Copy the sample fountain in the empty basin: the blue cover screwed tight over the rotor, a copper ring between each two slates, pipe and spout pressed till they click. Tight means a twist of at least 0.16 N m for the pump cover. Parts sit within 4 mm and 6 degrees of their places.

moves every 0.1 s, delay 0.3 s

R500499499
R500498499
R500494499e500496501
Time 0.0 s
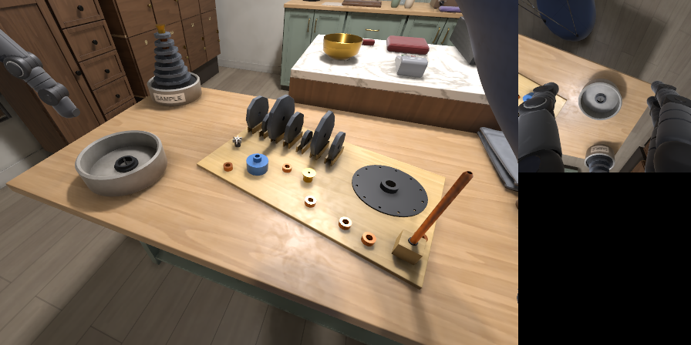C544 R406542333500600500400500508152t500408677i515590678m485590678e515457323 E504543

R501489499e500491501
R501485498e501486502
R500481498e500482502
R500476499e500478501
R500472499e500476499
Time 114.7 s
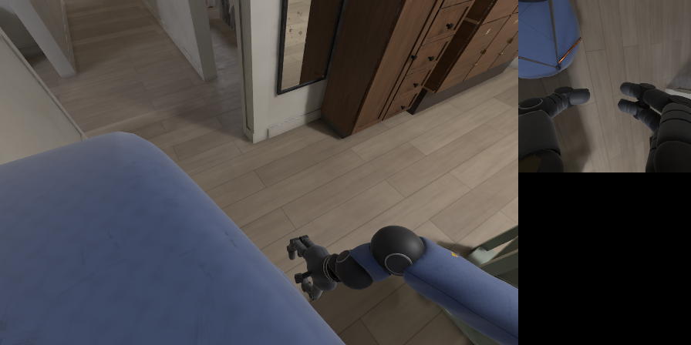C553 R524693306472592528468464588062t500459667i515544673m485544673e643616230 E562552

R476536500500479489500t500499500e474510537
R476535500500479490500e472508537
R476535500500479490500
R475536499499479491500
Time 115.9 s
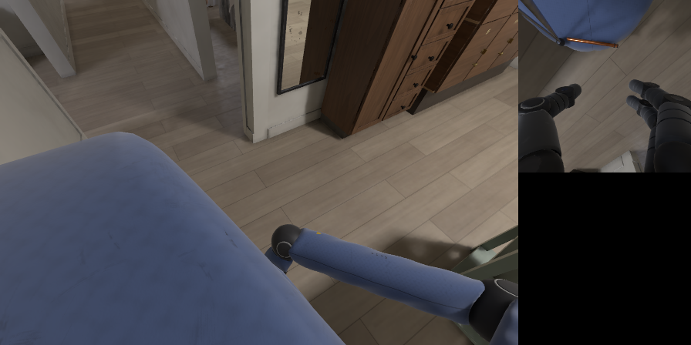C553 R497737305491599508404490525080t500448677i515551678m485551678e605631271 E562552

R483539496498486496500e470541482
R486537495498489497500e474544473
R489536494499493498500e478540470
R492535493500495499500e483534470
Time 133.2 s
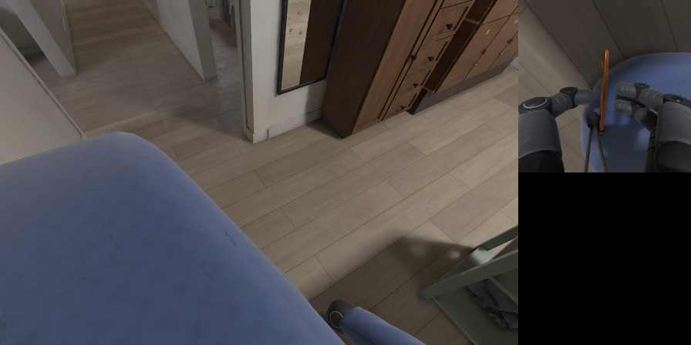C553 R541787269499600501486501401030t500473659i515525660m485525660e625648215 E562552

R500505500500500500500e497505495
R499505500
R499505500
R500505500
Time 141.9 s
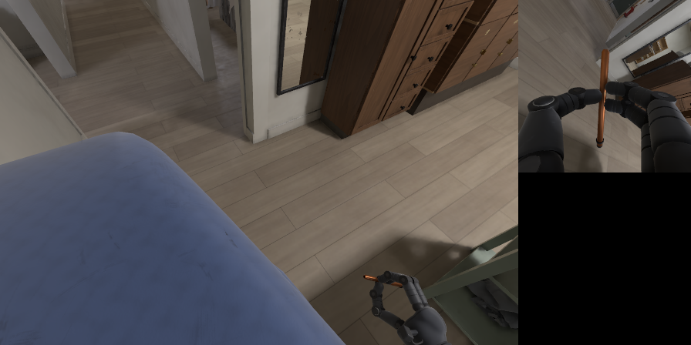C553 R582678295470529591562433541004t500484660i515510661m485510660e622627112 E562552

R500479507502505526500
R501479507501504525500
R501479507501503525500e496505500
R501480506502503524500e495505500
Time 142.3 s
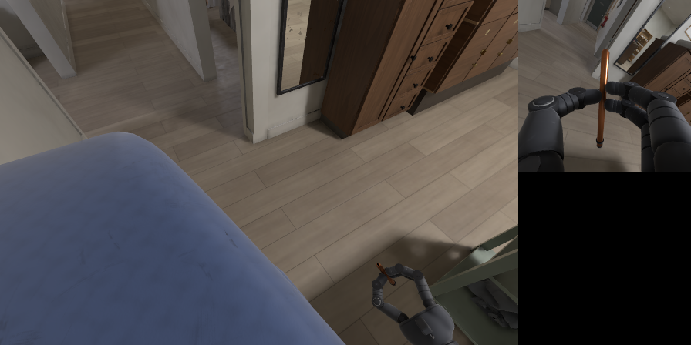C553 R583670298469517594583457535004t500484660i515510661m485510660e619630111 E562552

R501483505501502521500
R500486504501501517500
R499490504501501512500
R499493502501500508500
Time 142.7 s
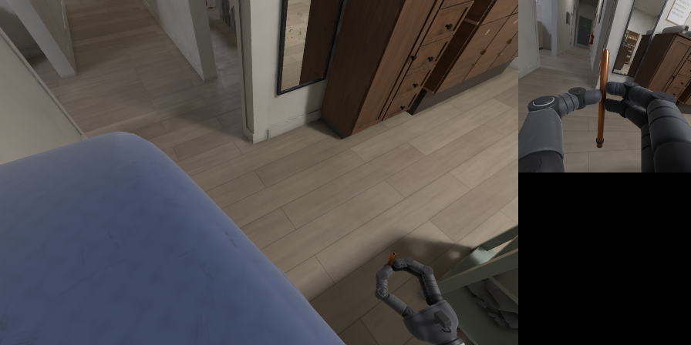C553 R584662300469505595594487531004t500484660i515510661m485510660e617633112 E562552

R499495501501500504500
R499498501
hold
hold
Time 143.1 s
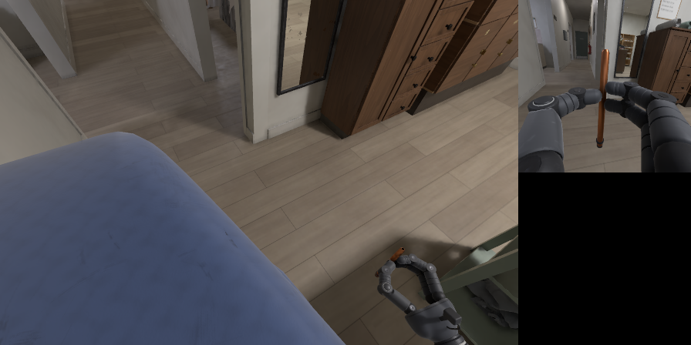C553 R584659301469500595595500531004t500484660i515510661m485510660e616634112 E562552

hold
hold
hold
R498498501
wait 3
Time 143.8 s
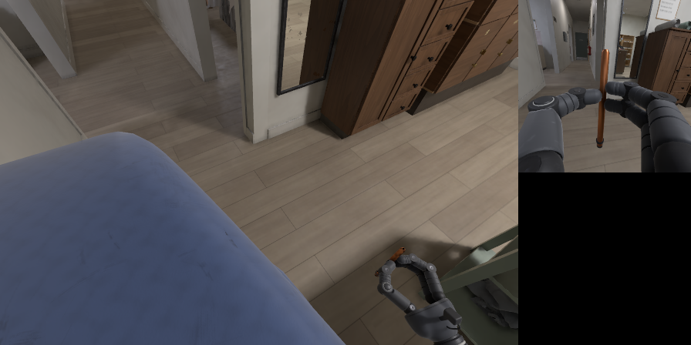C553 R584659301469500595595500531004t500484660i515510661m485510660e615635112 E562552

hold
R499496500
R499492500e500492498
R499488500e500486499
R499485500e500483499
R499482501e500482499
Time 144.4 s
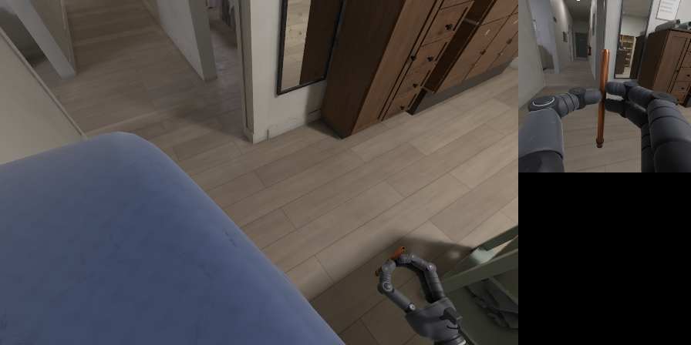C553 R584658301469500595595500531004t500484660i515510661m485510660e616634112 E562552

R499478501e500479499
R499475500e500476498
R499473500e501475498
R499474500e501476498
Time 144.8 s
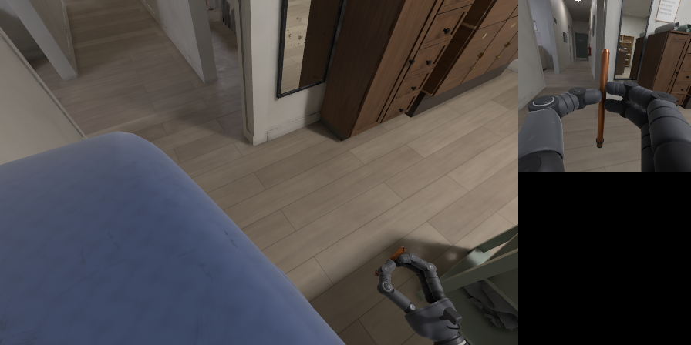C553 R584658301469500595595500531004t500484660i515510661m485510660e616634112 E562552

R499477501e500478499
R499478501e499478498
R499477500e499477498
R499477500e500476498
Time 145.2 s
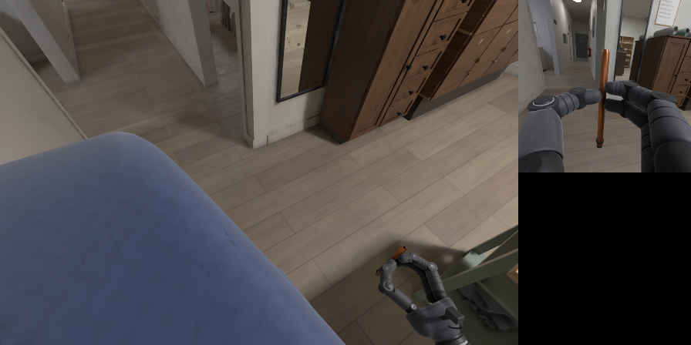C553 R584657301469500595595500531004t500484660i515510661m485510660e616634112 E562552

R499477500e500477499
R499476501e500477499
R498476501e500477498
R498478500e500478498
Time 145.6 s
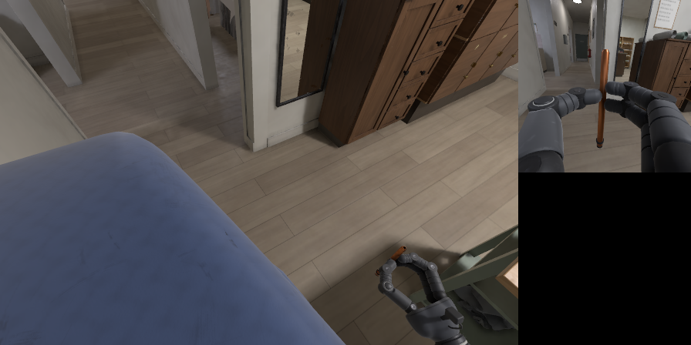C553 R584657301469500595595500531004t500484660i515510661m485510660e616634112 E562552

R499479500e500479498
R499481500e499479498
R499479501e500478499
R499478501t500520484i500485492m500487493e500478499
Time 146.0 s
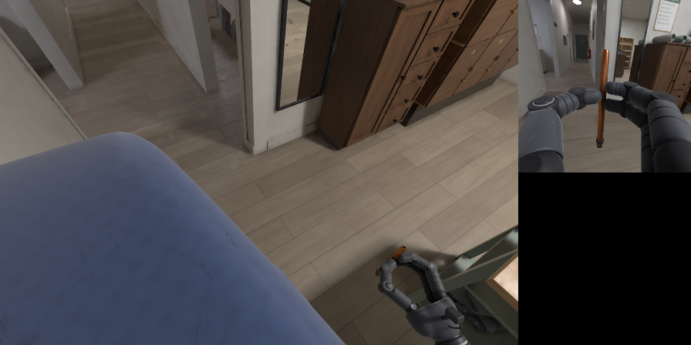C553 R584657301470500595595500530004t500484660i515510661m485510660e616635112 E562552

R499478501e500478498
R498479500e499478498
R498477500e500477498
R499477500e500477498
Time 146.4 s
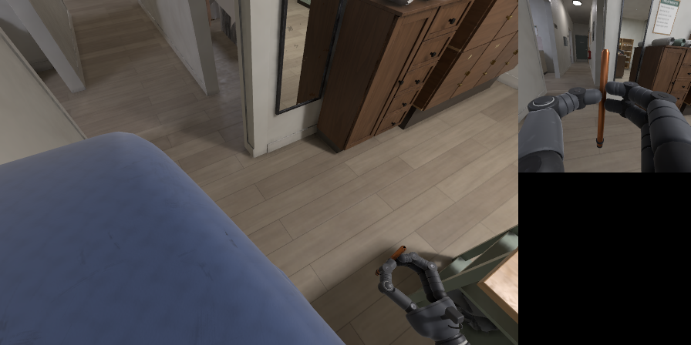C553 R584657302469500595595500531004t500484660i515510662m485510661e616634112 E562552

R499478501e500477498
R499478501e500477498
R499477500e500477498
R499478500e500478498
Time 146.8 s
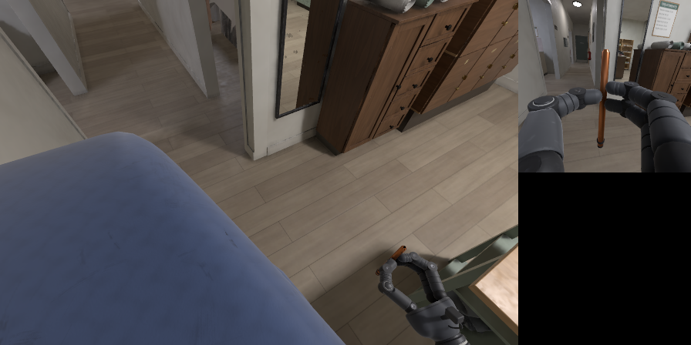C553 R584657301470500595595500530004t500485659i515511662m485511661e616634112 E562552

R498480500e499479498
R498479501e499478498
R499477501e500476498
R499475501e500475498
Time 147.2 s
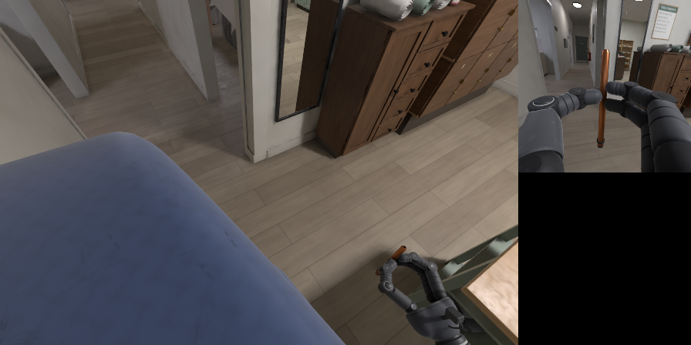C553 R583657301469500595595500531004t500485659i515511662m485511661e616634112 E562552

R499476500e500476498
R498477500e500477498
R498479500e500478498
R499479501e500478498
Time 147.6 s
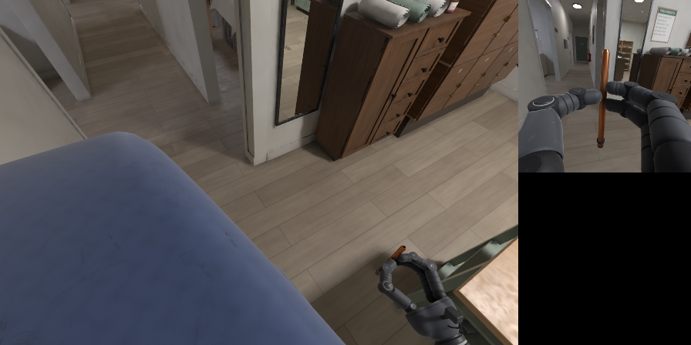C553 R584657302469500595595500531004t500485659i515511662m485511661e616634112 E562552

R499479501e500478498
R498479501e500478498
R498480500e499478498
R499483500e499478498
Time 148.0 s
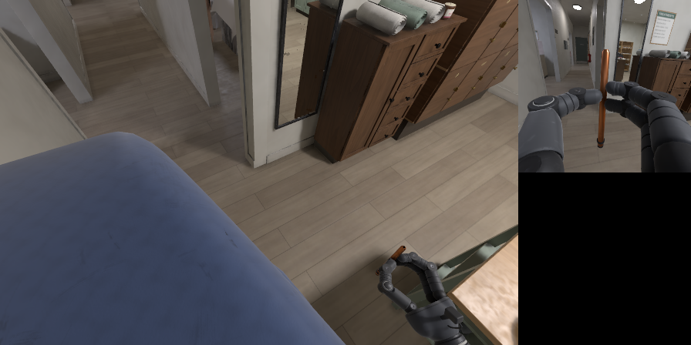C553 R584657302469500595595500531004t500485659i515511662m485511661e616634112 E562552

R499487500e499483498
R498491501e500489498
R498495501
hold
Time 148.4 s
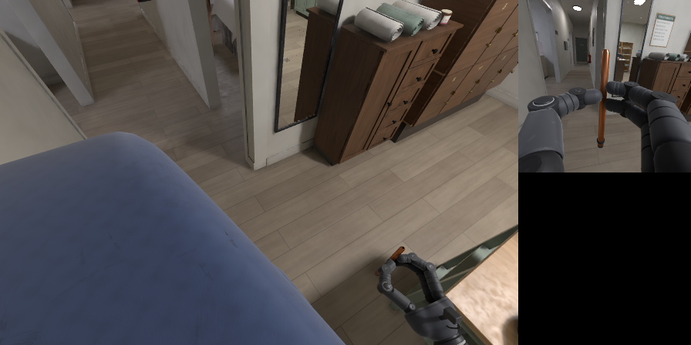C553 R584659301470500595595500530004t500485659i515511662m485511661e615635112 E562552

hold
hold
E497500
Rt500519486i500484490m500486491 E482499
E454498
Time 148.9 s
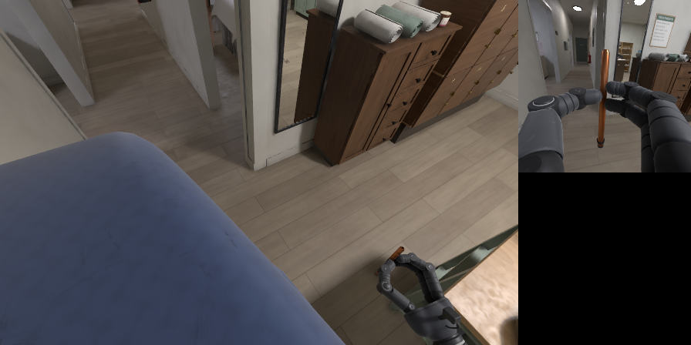C553 R583659302469500595595500531004t500485659i515511662m485511661e615635113 E562552

E419497
E387497
E364496
E354495
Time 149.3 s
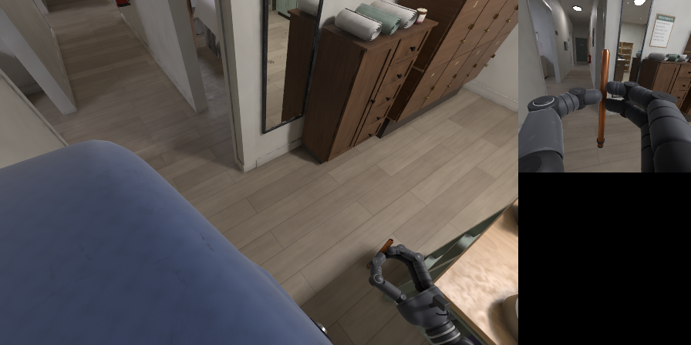C552 R572659314456500590590500544004t500485659i515511662m485511661e632635132 E553552

E358495
E375496
E404497
E440498
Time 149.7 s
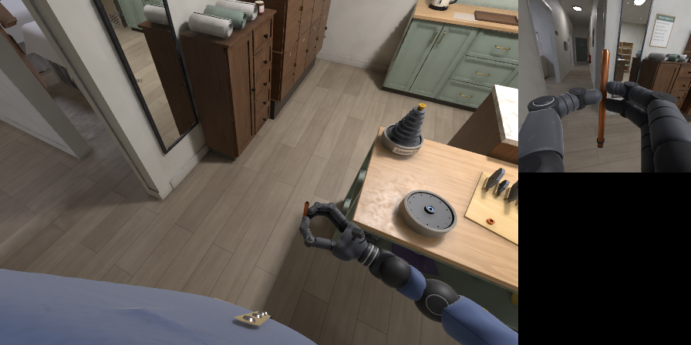C552 R515659342413500550550500587004t500485659i515511662m485511661e665635223 E520551

hold
hold
hold
hold
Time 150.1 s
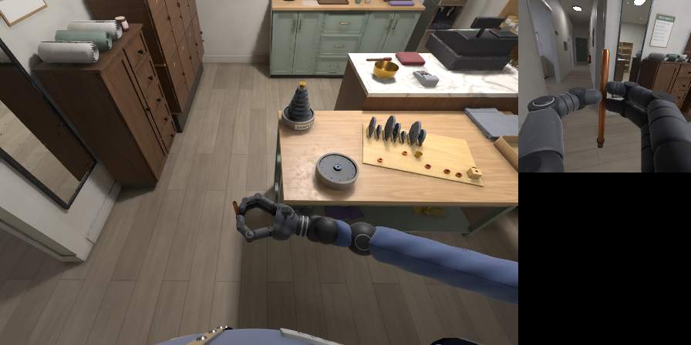C551 R478659342402500519519500598004t500485659i515511662m485511661e659635278 E501550

hold
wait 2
B501498500
B505494500
B509490500
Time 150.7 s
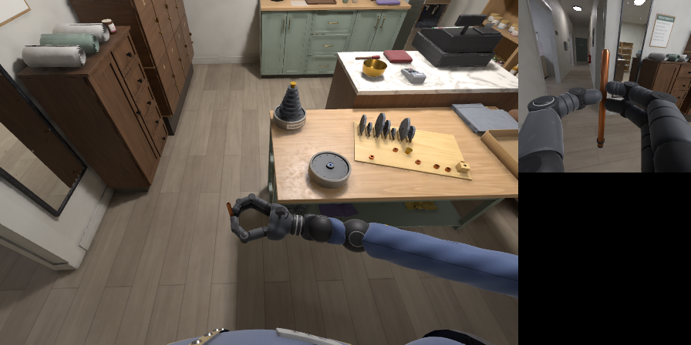C551 R477659341402500518518500598004t500485659i515511662m485511661e659635281 E500550

B512485500
B516480500
B520476500
B523472500
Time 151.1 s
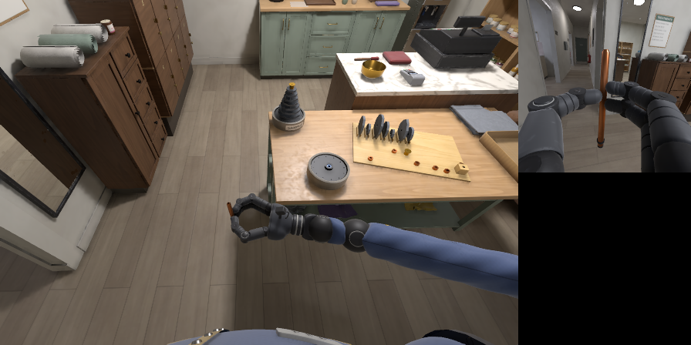C551 R478659342402500518518500598004t500485659i515511662m485511661e660635281 E500550

B526468501
B529464501
B532460500
B534458500
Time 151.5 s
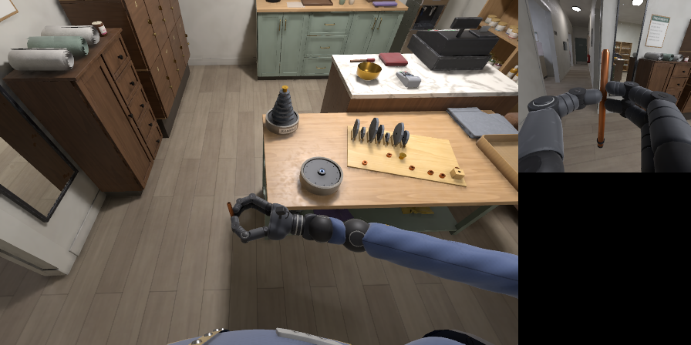C551 R478659342402500518518500598004t500485659i515511662m485511661e659635281 E500550

B537455501
B539453501
B541450500
B541449500
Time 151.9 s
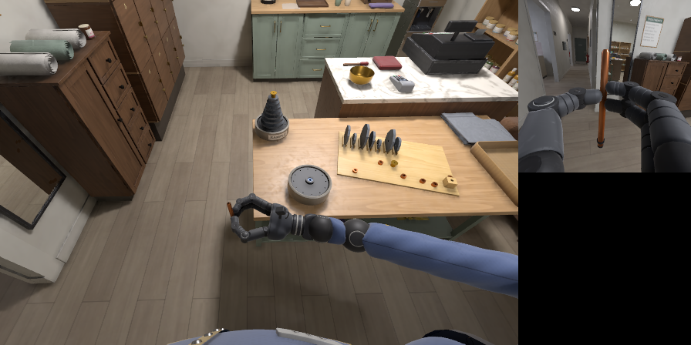C551 R477659342402500518518500598004t500485659i515511662m485511661e659635281 E500550

B542448500
B543448501
B543448501
B543447500
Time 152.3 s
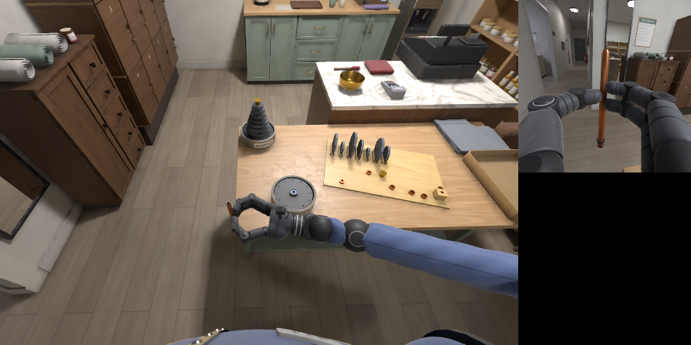C551 R477659341402500518518500598004t500485659i515511662m485511661e656635278 E500550

Rt500518487i500483489m500485490 B542448500
B541449501
B540451501
B539453500
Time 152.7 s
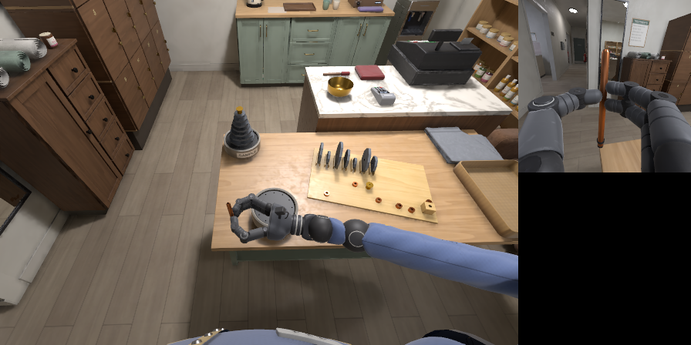C551 R477659341402500518518500598004t500485659i515511662m485511661e659635280 E500550

B536456500
B534458500
B531461501
B529464501
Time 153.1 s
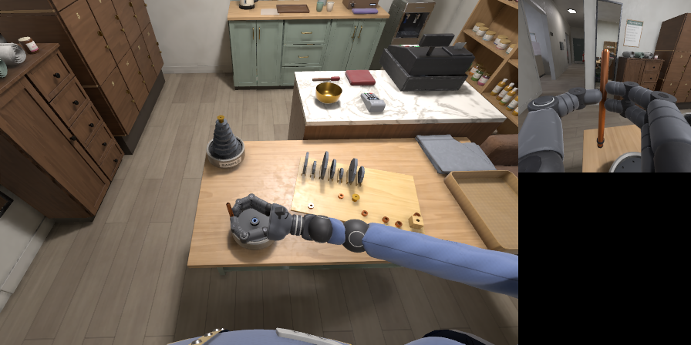C551 R477659341402500518518500598004t500484659i515511662m485511661e658635280 E500550

B526467500
B523472500
B520477500
B516480500
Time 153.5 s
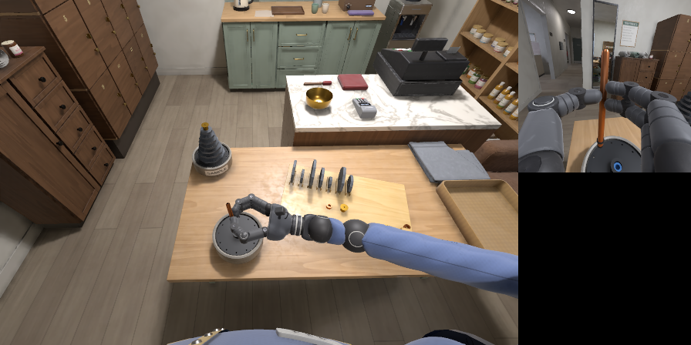C551 R477659341402500518518500598004t500484659i515511662m485511661e658635280 E500550

B512485500
B508490500
B505494500
hold
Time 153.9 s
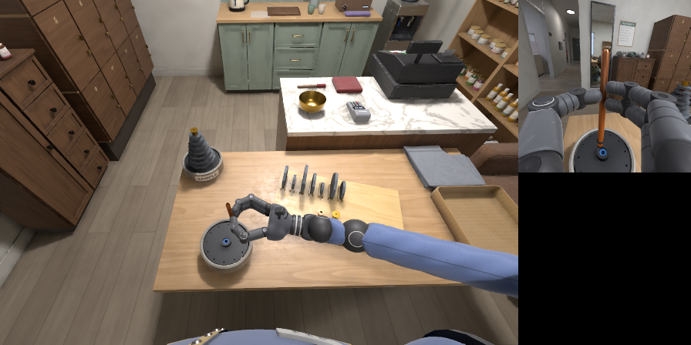C551 R476659341402500518518500598004t500484659i515511662m485511661e658635280 E500550

hold
hold
R495504500
R490509501
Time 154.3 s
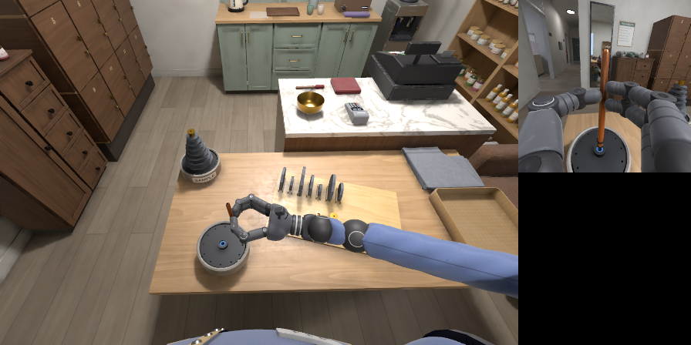C551 R477659341402500518518500598004t500484659i515511662m485511661e659635280 E500550

R483515502
R479519503
R478521503
R479522502
